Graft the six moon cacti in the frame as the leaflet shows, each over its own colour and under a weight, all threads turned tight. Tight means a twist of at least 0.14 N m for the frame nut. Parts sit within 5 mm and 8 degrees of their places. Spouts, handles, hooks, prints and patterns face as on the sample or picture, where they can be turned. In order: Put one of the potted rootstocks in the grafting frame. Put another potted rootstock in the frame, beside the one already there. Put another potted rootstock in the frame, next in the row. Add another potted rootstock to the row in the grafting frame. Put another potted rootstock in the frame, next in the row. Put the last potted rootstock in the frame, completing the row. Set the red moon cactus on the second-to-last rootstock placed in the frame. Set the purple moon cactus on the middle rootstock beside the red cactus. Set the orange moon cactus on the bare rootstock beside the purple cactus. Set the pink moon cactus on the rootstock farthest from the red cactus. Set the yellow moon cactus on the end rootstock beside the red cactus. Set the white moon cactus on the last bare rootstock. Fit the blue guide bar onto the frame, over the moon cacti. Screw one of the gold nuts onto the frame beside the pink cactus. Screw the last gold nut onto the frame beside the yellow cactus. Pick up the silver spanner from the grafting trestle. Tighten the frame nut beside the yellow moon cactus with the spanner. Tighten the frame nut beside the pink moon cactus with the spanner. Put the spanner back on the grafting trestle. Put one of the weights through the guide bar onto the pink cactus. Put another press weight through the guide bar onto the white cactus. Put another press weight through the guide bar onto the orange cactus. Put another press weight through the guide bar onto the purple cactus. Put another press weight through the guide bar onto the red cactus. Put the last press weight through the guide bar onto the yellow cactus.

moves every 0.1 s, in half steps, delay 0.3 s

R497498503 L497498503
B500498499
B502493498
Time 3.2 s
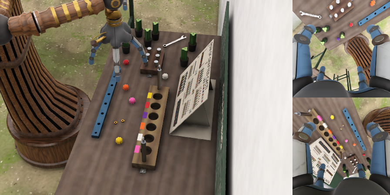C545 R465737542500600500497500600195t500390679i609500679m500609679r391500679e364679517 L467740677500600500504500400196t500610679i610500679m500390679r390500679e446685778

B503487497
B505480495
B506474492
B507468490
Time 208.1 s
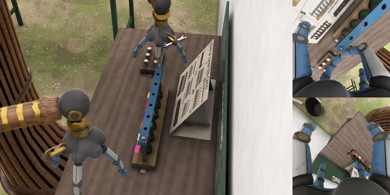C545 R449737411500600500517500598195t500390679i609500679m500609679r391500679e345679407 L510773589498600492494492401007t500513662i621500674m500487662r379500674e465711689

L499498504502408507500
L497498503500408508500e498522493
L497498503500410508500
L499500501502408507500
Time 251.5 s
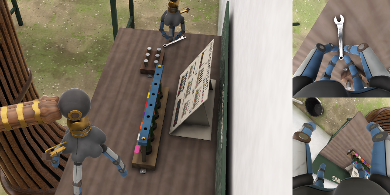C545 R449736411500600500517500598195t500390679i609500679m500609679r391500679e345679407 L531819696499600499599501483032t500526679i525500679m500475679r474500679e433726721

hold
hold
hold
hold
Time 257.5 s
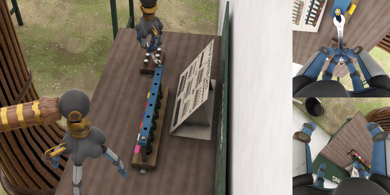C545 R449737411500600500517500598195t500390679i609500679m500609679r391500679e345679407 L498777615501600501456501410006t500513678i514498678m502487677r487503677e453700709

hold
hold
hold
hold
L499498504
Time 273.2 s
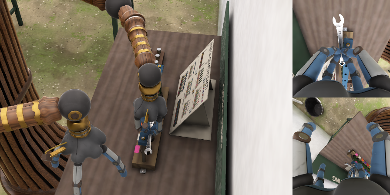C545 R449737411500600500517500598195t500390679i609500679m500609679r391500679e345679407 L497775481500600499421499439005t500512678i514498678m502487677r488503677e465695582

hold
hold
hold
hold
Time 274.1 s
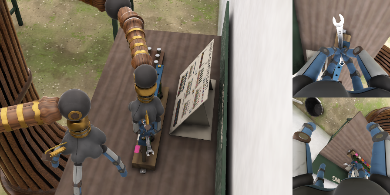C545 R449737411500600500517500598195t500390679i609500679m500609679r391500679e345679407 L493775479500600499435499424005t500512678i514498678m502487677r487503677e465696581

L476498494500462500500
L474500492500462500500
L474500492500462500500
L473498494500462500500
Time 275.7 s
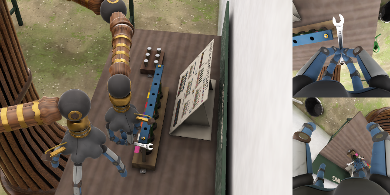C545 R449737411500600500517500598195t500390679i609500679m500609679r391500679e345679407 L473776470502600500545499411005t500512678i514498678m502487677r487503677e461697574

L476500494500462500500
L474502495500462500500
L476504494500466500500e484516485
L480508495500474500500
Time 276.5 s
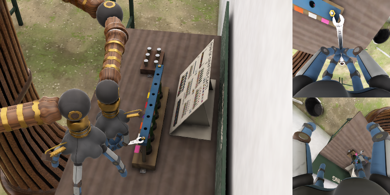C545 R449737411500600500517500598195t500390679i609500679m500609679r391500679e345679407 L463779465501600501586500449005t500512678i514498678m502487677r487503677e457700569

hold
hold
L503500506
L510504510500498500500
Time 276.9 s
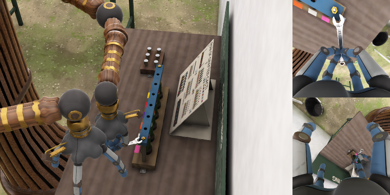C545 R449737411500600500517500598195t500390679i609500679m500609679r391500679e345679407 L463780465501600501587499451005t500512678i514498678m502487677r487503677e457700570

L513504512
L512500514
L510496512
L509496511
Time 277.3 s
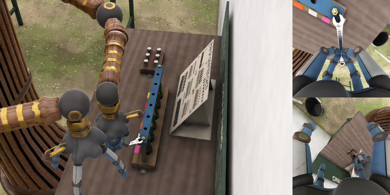C545 R449737411500600500517500598195t500390679i609500679m500609679r391500679e345679407 L464781466501600501588500452005t500512678i514498678m502487677r487503677e457701571

hold
hold
hold
L497498509499506499500
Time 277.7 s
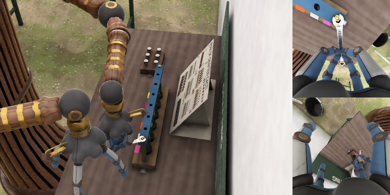C545 R449737411500600500517500598195t500390679i609500679m500609679r391500679e345679407 L467781468501600501588500452005t500512678i514498678m502487677r487503677e459701572

L496498513499512499500
L495496520500518500500
L494496524500524500500
L494498527500528500500
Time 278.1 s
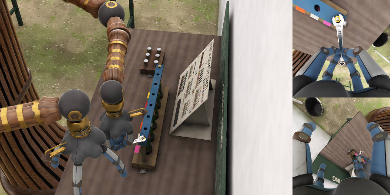C545 R449737411500600500517500598195t500390679i609500679m500609679r391500679e345679407 L466781469501600501587499450005t500512678i514498678m502487677r487503677e459701573

L494498530501530499500
L497496530501530499500
L497496530500528500500
L499498530501528501500
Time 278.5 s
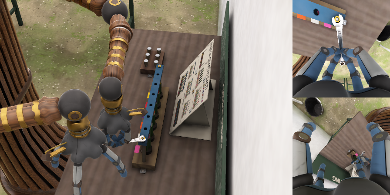C545 R449737411500600500517500598195t500390679i609500679m500609679r391500679e345679407 L465781473501600500577499436005t500512678i514497678m502487677r487504677e462700577

L501498528503528500500
L501498523501522499500
L500498517500514500500
L500498511
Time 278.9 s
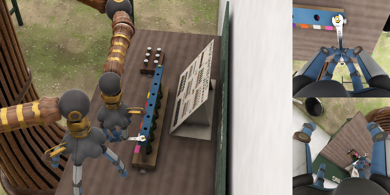C545 R449737411500600500517500598195t500390679i609500679m500609679r391500679e345679407 L465781479501600500559499419005t500512678i514497678m501488677r487504677e466700584

hold
hold
L499498501501494499500
L498498496501490499500
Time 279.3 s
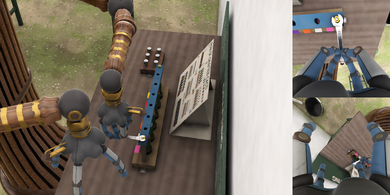C545 R449737411500600500517500598195t500390679i609500679m500609679r391500679e345679407 L465781481501600499552499414005t500512678i514497678m501488677r487504677e467700586

L498498493501488499500
L498498493501488499500
L497498497500492500500
L494496500
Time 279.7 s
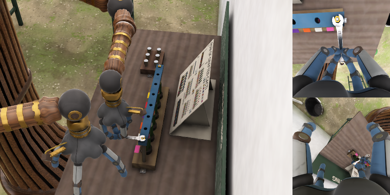C545 R449737411500600500517500598195t500390679i609500679m500609679r391500679e345679407 L465781480501600500555499416005t500512678i514498678m502488677r487504677e467700585

L489496500
L482498499
L479498499
L482496502
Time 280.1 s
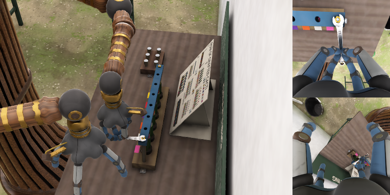C545 R449737411500600500517500598195t500390679i609500679m500609679r391500679e346679407 L465781479501600500559499420005t500512678i514498678m502488677r488504677e466700584

L492484514500498500500
L505472532
L519472562500494500500
L529480591500492500500
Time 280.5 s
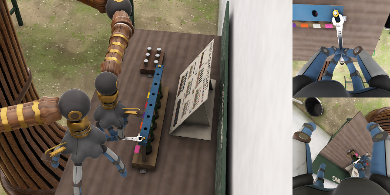C545 R449737411500600500517500598195t500390679i609500679m500609679r391500679e345679407 L461781478502600500559499420005t500512678i514498678m502488677r488504677e465700583

L534488607500490500500
L534494609501490501500
L532498608501490501500e527510600
L531498607501490501500
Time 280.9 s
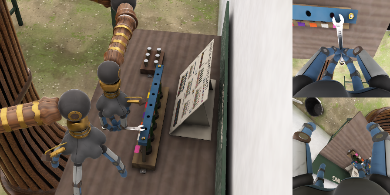C545 R449737411500600500517500598195t500390679i609500679m500609679r391500679e346679407 L465776491502600500563499422005t500512678i514498678m502488677r488504677e472697595

L532498608501490501500
L535496608501490501500
L534496609501492501500
L532498608501492501500
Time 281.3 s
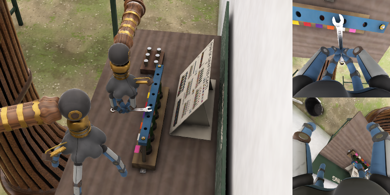C545 R449737411500600500517500598195t500390679i609500679m500609679r391500679e345679407 L472775514502600500568499427005t500512678i514498678m502488677r488504677e478698618

L534498607501490501500
L534498607500490500500
L532496608501490499500e486502597
L529496600503492500500
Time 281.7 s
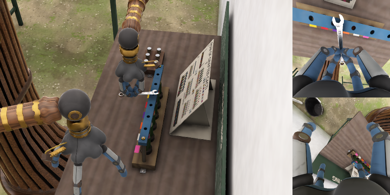C545 R449737411500600500517500598195t500390679i609500679m500609679r391500679e345679407 L480775537501600500573499432005t500512678i514498678m502488677r488504677e480697642

L517498560501494501500
L505500521
hold
hold
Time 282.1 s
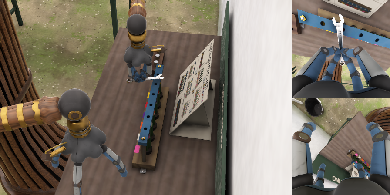C545 R449736411500600500517500598195t500390679i609500679m500609679r391500679e345679407 L487775560501600500578499437005t500512678i514498678m502488677r488504677e477697664

hold
hold
L500498506
L500498506
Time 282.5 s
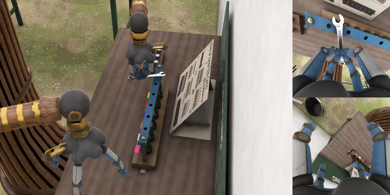C545 R449737411500600500517500598195t500390679i609500679m500609679r391500679e345679407 L488775562501600500579499438005t500512678i514498678m502488677r488504677e476697666

hold
hold
L511498546500496500500
L528498593500492500500
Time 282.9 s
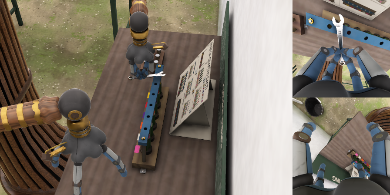C545 R449737411500600500517500598195t500390679i609500679m500609679r391500679e345679407 L488775563501600500579499438005t500512678i514498678m502488677r488504677e476697666

L534498612500492500500
L533502611500492500500
L531510607500490500500
L532518602500490500500e461512573
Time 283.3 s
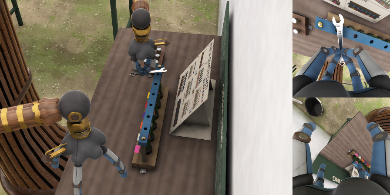C545 R449737410500600500517500598195t500390679i609500679m500609679r391500679e345679407 L491775572501600500581500441005t500512678i514498678m502488677r488504677e473696675

L531526601500490500500e459522566
L531532601500490500500e459518560
L531534604500492500500e460512553
L531536604501492499500e460514551
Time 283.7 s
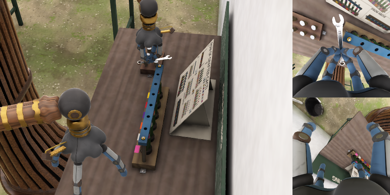C545 R449737411500600500517500598195t500390679i609500679m500609679r391500679e345679407 L499777596501600500584499446005t500512678i514498678m502488677r488504677e464696694

L531534601501490499500
L529534600500490500500
L531534601500492500500
L531536601501492499500
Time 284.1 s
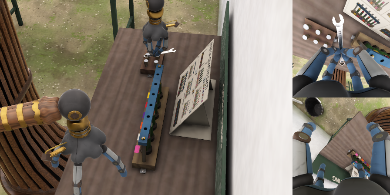C545 R449737411500600500517500598195t500390679i609500679m500609679r391500679e345679407 L506785618500600500588500452005t500512678i514498678m502488677r488504677e454700708

L531534601501490499500
L531532601500490500500
L531534601500492500500
L529536600501492499500e476522516
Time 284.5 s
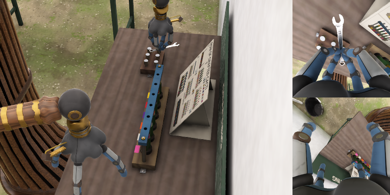C545 R449737411500600500517500598195t500390679i609500679m500609679r391500679e345679407 L513793640500600500591500458005t500512678i514498678m502488677r488504677e446703717

L528538598501490499500
L529540597501490499500
L529546594501492499500
L528554590501492499500
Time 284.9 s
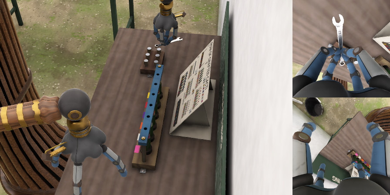C545 R449737411500600500517500598195t500390679i609500679m500609679r391500679e345679407 L520801662499600500594501465005t500512678i514498678m502488677r488504677e439706722

L526560586501492499500
L525558581501492499500
L519546562
L512530539500496497500
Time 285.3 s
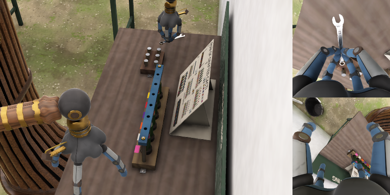C545 R449736411500600500517500598195t500390679i609500679m500609679r391500679e345679407 L527812682499600500596501471005t500512678i514498678m502488677r488504677e436711724

L505514518
hold
hold
hold
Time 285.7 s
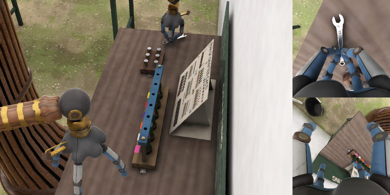C545 R449736411500600500517500598195t500390679i609500679m500609679r391500679e345679407 L531823696499600499597501476005t500512678i514498678m502488677r488504677e436717721

L499498499501500499500
hold
L499506501
L499518501
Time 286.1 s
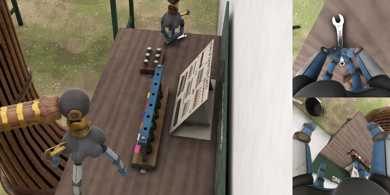C545 R449736411500600500517500598195t500390679i609500679m500609679r391500679e345679407 L532823697500600500597500476005t500512678i514498678m502488677r488504677e436717722

L499520499
L499510499
L497502500
hold
